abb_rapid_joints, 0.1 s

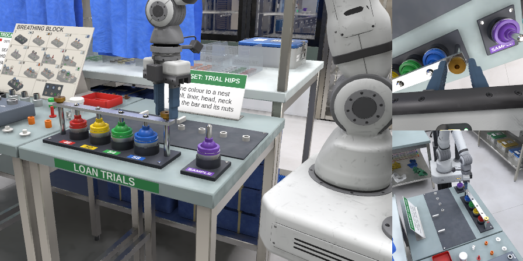R joints -16 12 122 0 46 113, 455 115 117, 0 0 -100, -99 12 0, 36. Torso joints 421. Camera -105 752 359, 57 -76 -32, -80 -60 2
MoveAbsJ [-16.3,11.7,122.4,-0.1,45.6,113.5], vmax, fine, tool0;
g_MoveTo 36.3;
Set_torso [420.8];

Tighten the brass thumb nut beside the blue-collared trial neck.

MoveAbsJ [-16.3,11.7,122.5,0.0,45.6,86.3], vmax, fine, tool0;
